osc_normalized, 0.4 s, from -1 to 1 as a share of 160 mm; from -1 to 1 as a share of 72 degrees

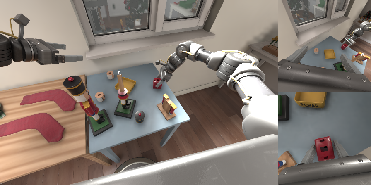R 633 -254 50, 10 42 -90, 97 -24 0, 59. L 593 184 362, 62 -63 -48, -74 -67 -8, 110. Base. Camera 125 -15 609, 61 -13 -78, -20 -98 0

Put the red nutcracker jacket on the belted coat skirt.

[0.001, 0.001, -0.001, -0.001, -0.002, 0.001, 0.66, 0.000, 0.000, 0.000, 0.000, 0.000, 0.000, -1.00, 0.000, 0.000, 0.000]
